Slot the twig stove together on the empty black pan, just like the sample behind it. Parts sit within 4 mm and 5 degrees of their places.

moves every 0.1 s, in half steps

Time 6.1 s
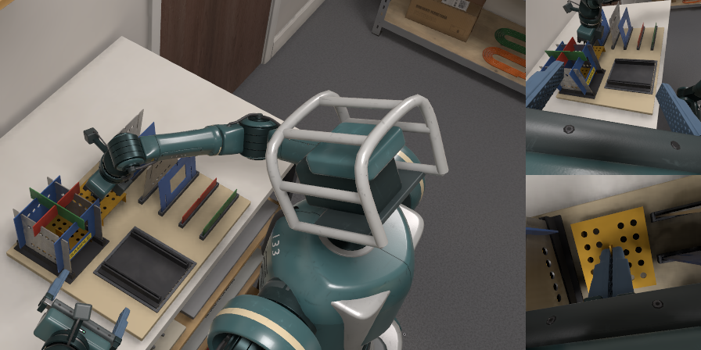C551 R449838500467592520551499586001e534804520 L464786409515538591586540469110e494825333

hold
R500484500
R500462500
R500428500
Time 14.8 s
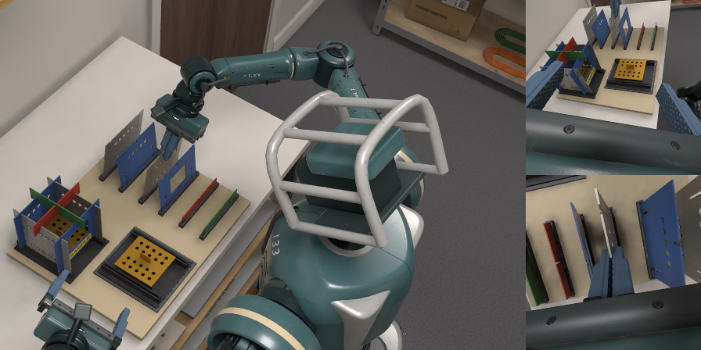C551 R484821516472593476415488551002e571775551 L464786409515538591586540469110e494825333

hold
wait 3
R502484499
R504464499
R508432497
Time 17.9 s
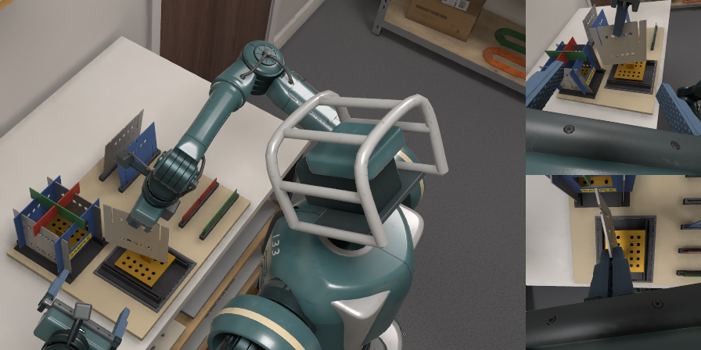C551 R474804457466593514536499593002e527751516 L464786409515538591586540469110e494825333

R492534452497534499500
R494536470498522501500
R498532487
R501520497500502500500
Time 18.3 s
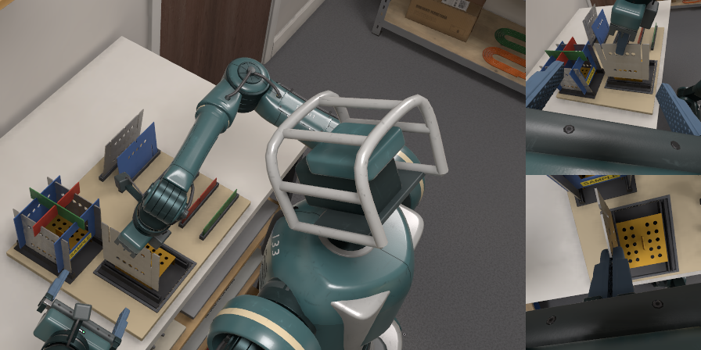C551 R472811450469593519551500586002e521754508 L464786409515538591586540469110e494825333

hold
hold
hold
R500506500
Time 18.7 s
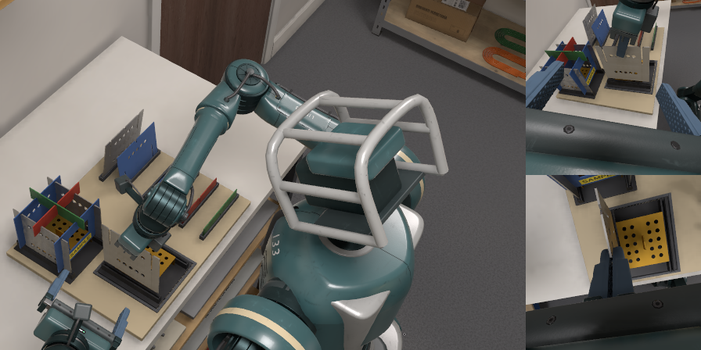C551 R473812450469593519552500586002e521755508 L464786409515538591586540469110e494825333

R500514500
R500520500
R500522500
R500522500e498504497
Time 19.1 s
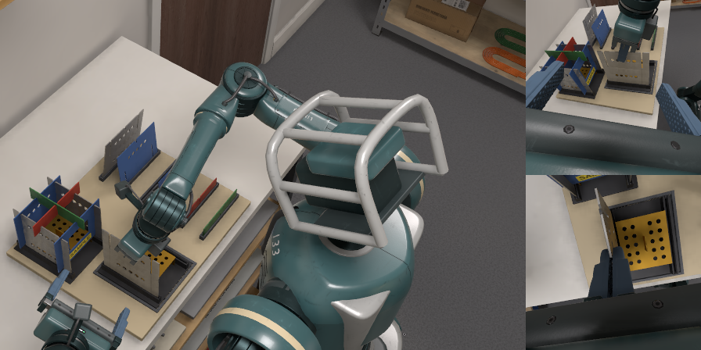C551 R472817450469593519551500586002e521757508 L464786409515538591586540469110e494825333

R500520500
R500516500
R500512500
R500506500
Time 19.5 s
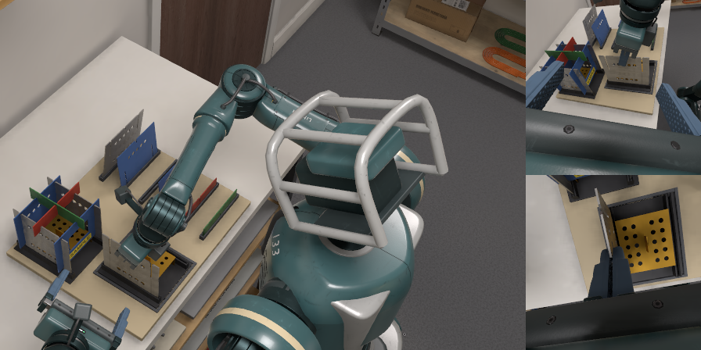C551 R472820450469593519551500586002e520758507 L464786409515538591586540469110e494825333

hold
hold
R500502500500500500518
hold
hold
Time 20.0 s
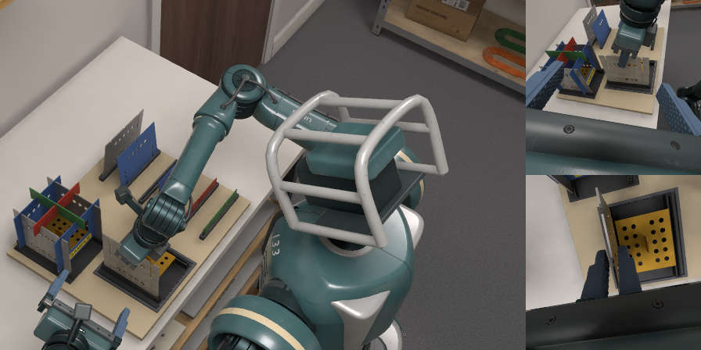C551 R472820450469593519551500586017e520758507 L464786409515538591586540469110e494825333

hold
R500492500
R500476500
R498458508500496500500
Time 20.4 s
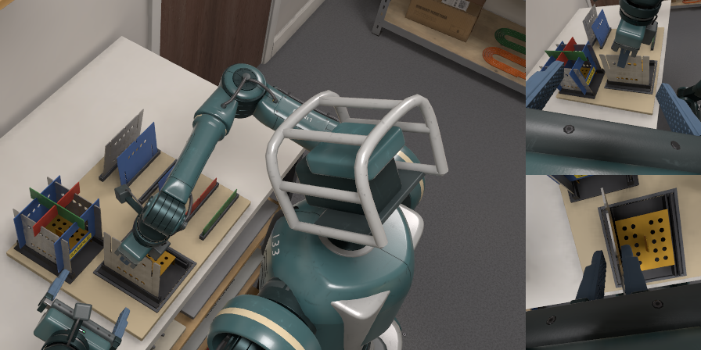C551 R472818450469593519551500586020e521757507 L464786409515538591586540469110e494825333

R496442522500488500500
R494450538503480501500
R493476553503470501500
R490496563501464502500
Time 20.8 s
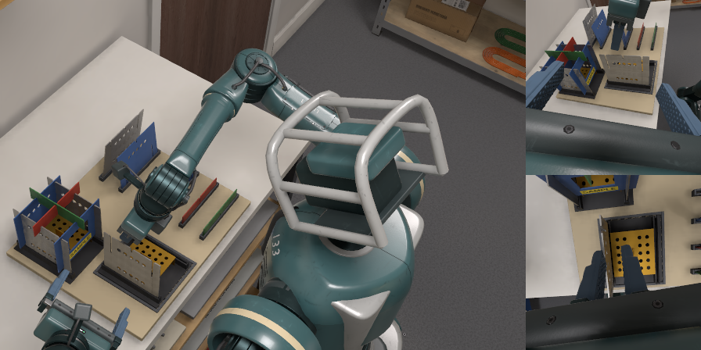C551 R471809458466593516538498593020e526753515 L464786409515538591586540469110e494825333

R489504566501464502500
R491504564503464501500
R491502564503462501500
R491502564504462502500
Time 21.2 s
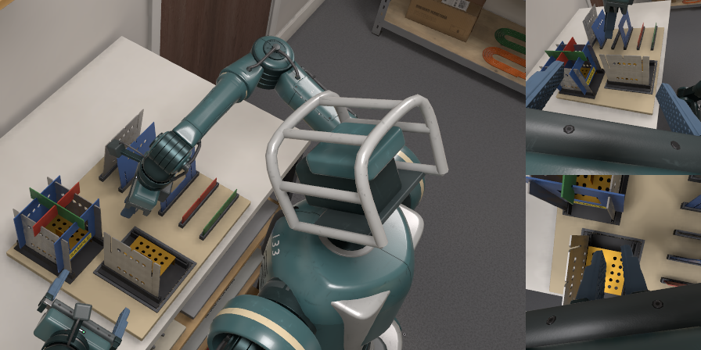C551 R469809472462592507510497599020e535756529 L464786409515538591586540469110e494825333

R491502564504464502500
R491502564503464501500
R490502563501464502500
R491502564501462502500
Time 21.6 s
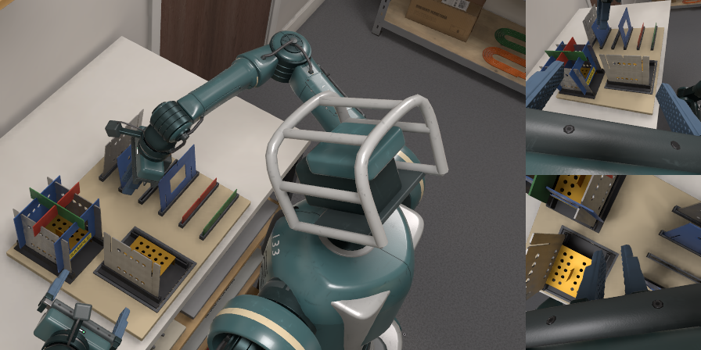C551 R467810486461592498483495598020e545760538 L464786409515538591586540469110e494825333

R492500566504462502500
R491502564504464502500
R490502563503464501500
R491502564503462501500
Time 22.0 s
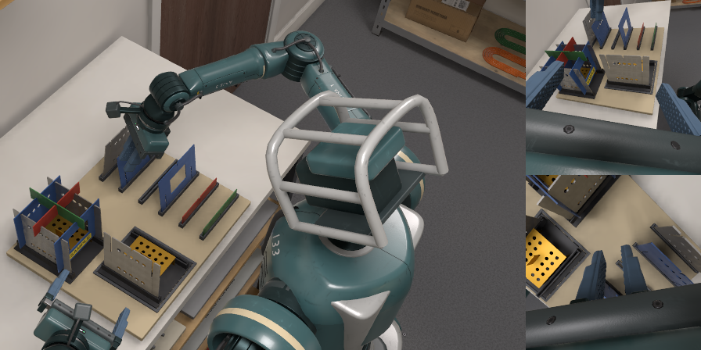C551 R465810501462592489456492589020e552764543 L464786409515538591586540469110e494825333

R494502565504462502500
R494502565502462503500
R492502563501462502500e508506504
R491502564504462502500
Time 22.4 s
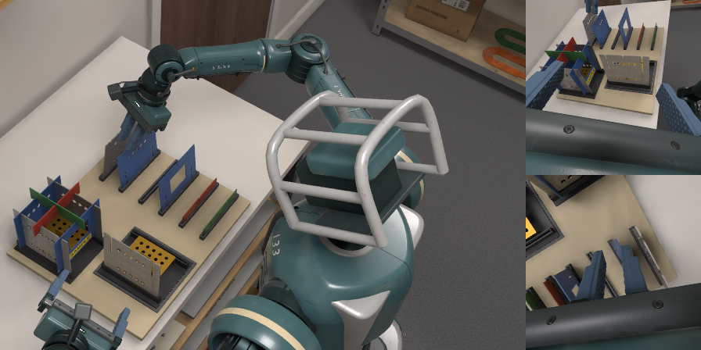C551 R463810516466592480432491573020e555767545 L464786409515538591586540469110e494825333

R492500566504464502500
R493502558503468501500
R494502545503474501500
R498502528503482501500
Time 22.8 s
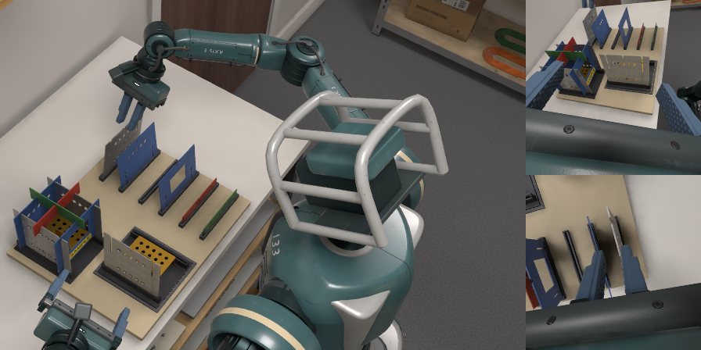C551 R462811528471592474417489554020e553769544 L464786409515538591586540469110e494825333

R499500513501492502500
hold
hold
hold
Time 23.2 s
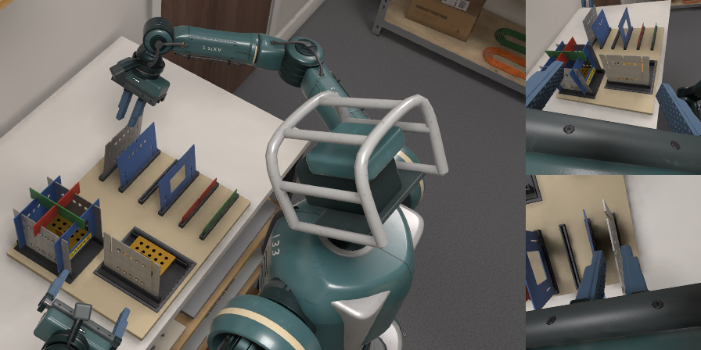C551 R462811530471592473415488551020e553769544 L464786409515538591586540469110e494825333

R499510498
R496524498503500501500
R496538501
R496542501
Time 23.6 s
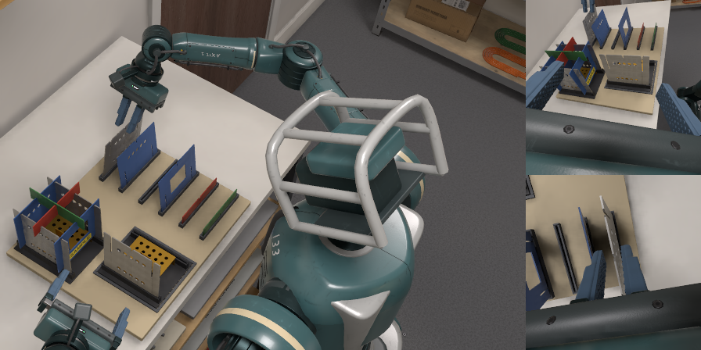C551 R461817530471592475415487551020e552771544 L464786409515538591586540469110e494825333

R497536502
R498524501
R498512501
hold
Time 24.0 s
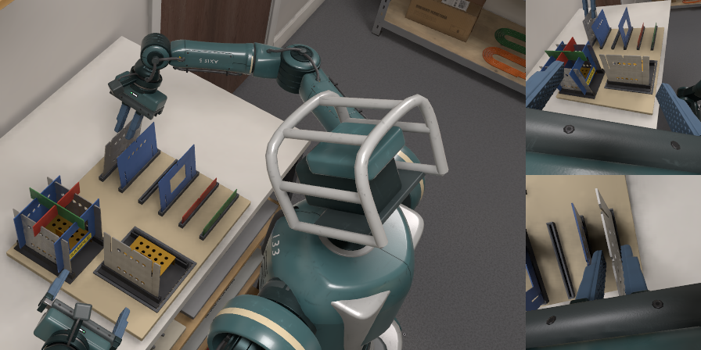C551 R460821530471592475415487551020e552774544 L464786409515538591586540469110e494825333

hold
R500500500500500500480
hold
hold
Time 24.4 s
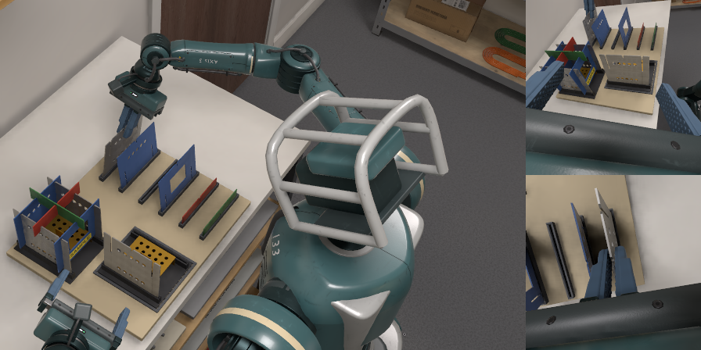C551 R460821530471592475415487551003e552774544 L464786409515538591586540469110e494825333

hold
hold
hold
R502482499
R505462497
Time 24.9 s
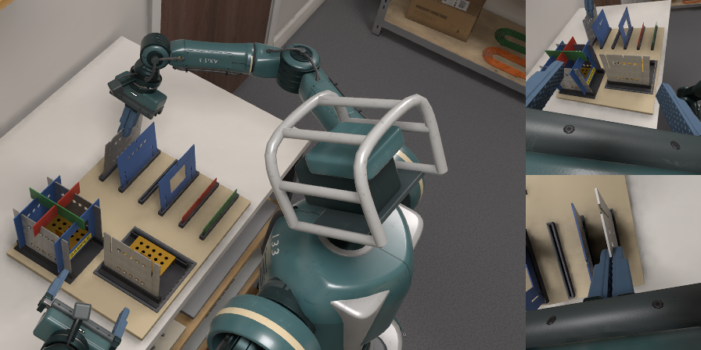C551 R460820530471592474415488551002e552774544 L464786410515538591586540469110e494825333

R508422494
R511404495
R510394490500502500500
R513398484500508500500
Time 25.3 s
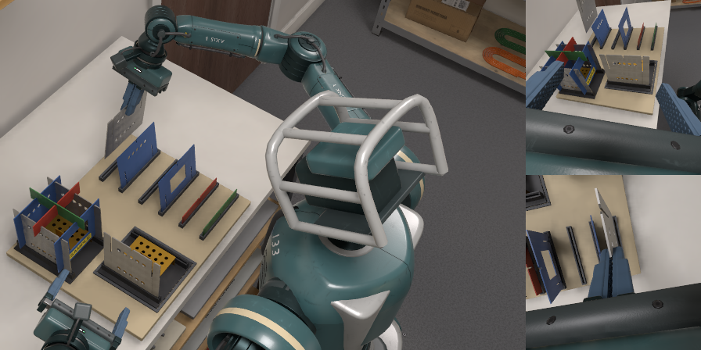C551 R463799528471592475416487553002e553765544 L464786409515538591586540469110e494825333

R516420470500520500500
R519450458497530499500
R519478453496536498500
R516494453496536501500e519482506
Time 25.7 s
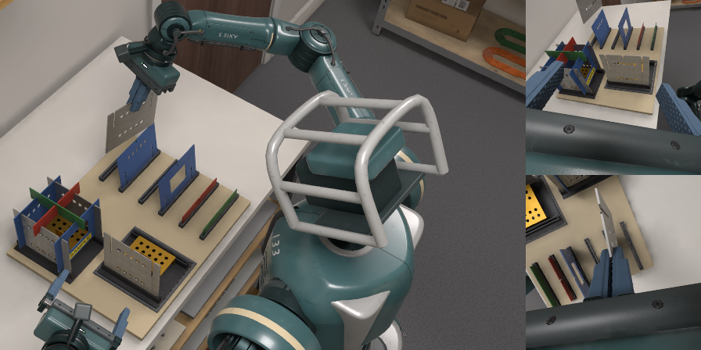C551 R467789519466592481430489571002e557759545 L464786409515538591586540469110e494825333

R515500451496538501500
R518502452496538498500
R518502452496538498500
R517502454497538499500
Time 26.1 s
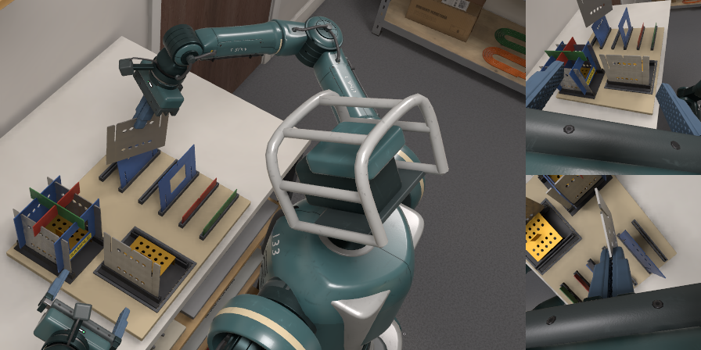C551 R471790508461592489454491588002e559755545 L464786409515538591586540469110e495824333

R517502454497538499500
R518502452496538498500
R518502452496538498500
R517502454497538499500
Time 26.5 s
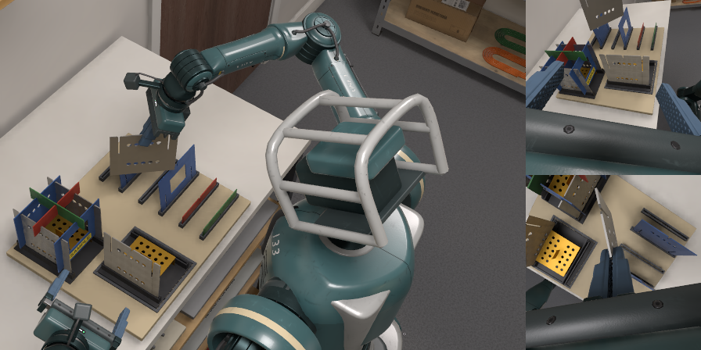C551 R474790498460592499481493598002e557751543 L464786409515538591586540469110e495824333

R519502453496536501500
R519502453496538501500
R519502453497538499500
R519504453496538498500
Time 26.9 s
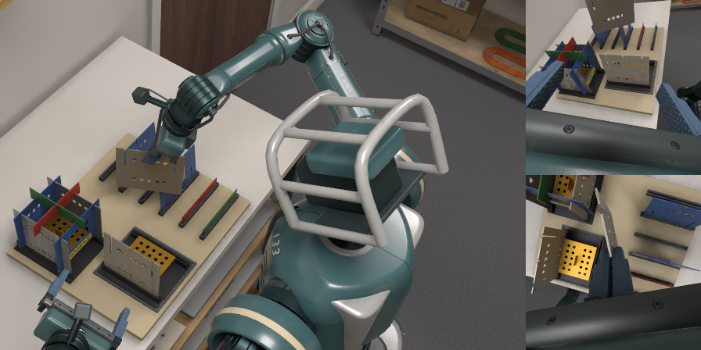C551 R479791487460591508509496599002e552747539 L464786409515538591586540469110e495824333

R519506453496538498500e471472469
R519512453497538499500
R519524453497538499500
R520538455497536499500
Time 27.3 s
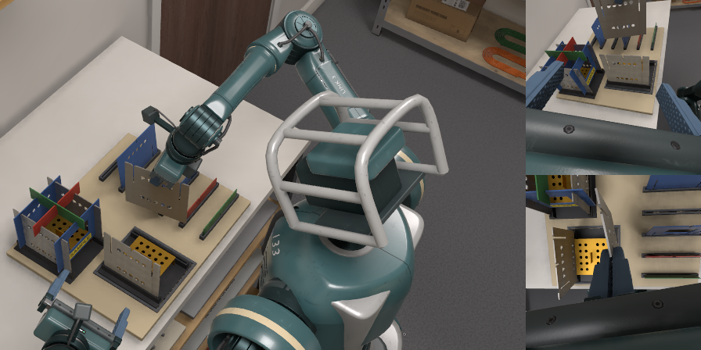C551 R483795477464592516537498593002e545742532 L464786409515538591586540469110e494825333

R517562462497532499500
R513580469497526499500
R508570483497514499500
R503546493
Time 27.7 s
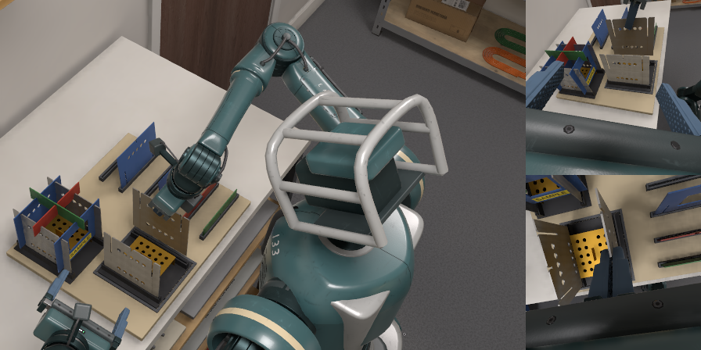C551 R485810471467592520551500586002e537746527 L464786409515538591586540469110e494825333

R502520499
R502506499500500500500
R500500500
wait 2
R500506500500502500500
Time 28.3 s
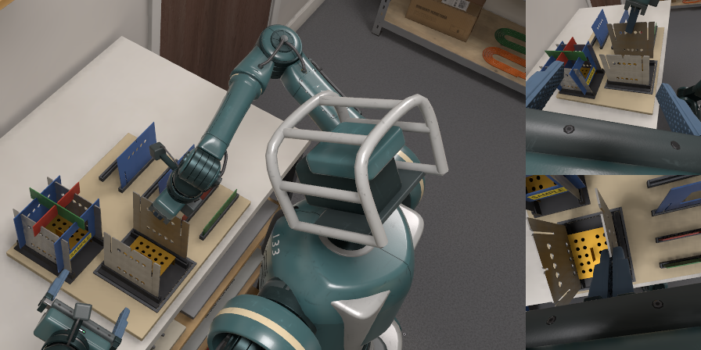C551 R485812471467592520551500586002e536748527 L464786409515538591586540469110e494825333

R500514500
R500518500
R500520500
R500522500
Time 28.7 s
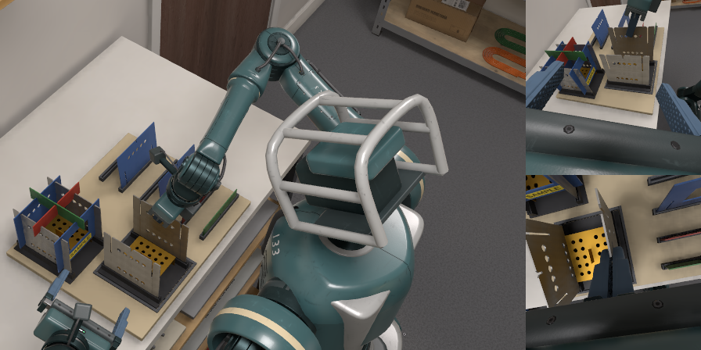C551 R485816471467592520552500585002e535750527 L464786409515538591586540469110e494825333

R500522500
R500518500
R500512500
hold
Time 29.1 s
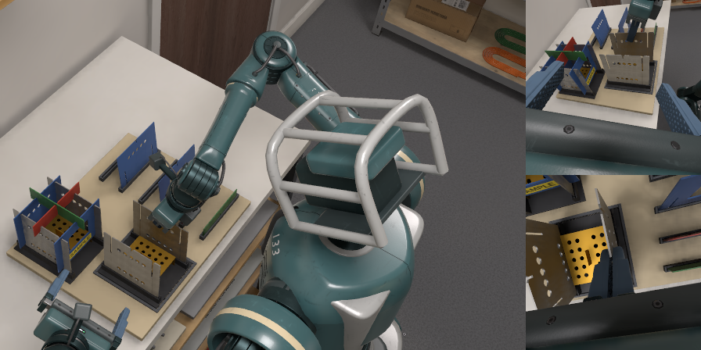C551 R485820471467592520552500586002e535752527 L464786409515538591586540469110e494825333

hold
hold
R500502500500500500518
hold
hold
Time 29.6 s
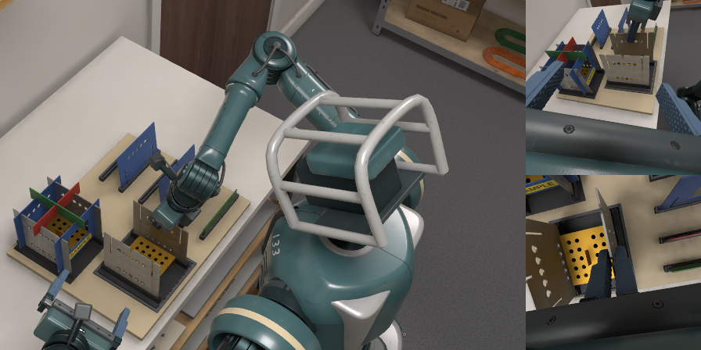C551 R485820471467592520552500586012e534752526 L464786409515538591586540469110e494825333

hold
hold
hold
R500492500
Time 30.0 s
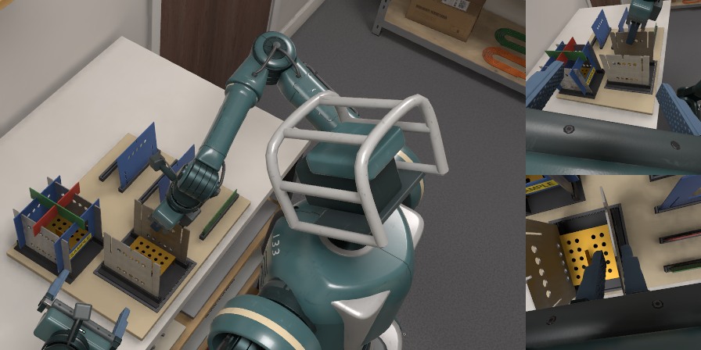C551 R485821471467592520552500586020e534752527 L464786409515538591586540469110e494825333

R500476500e506480498
R499458506500496500500
R495444513500490500500
R491454526497480499500
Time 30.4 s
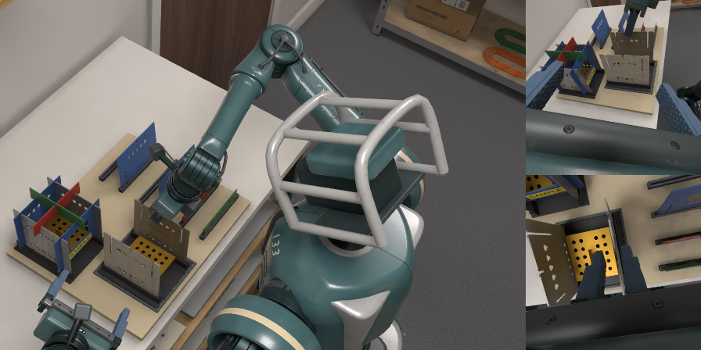C551 R484812473466592519549500587020e538748528 L464786409515538591586540469110e494825333

R486480536497470499500
R483500543497464499500
R482508544497462499500
R482508544497464499500
